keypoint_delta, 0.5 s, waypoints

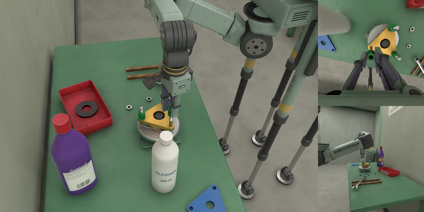R 50 653 601, 0 100 0, -43 0 90, 20. Base. Camera 816, 1 73 68, 100 -2 0

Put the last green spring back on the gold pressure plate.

R500519499498499503501499495 B500500500
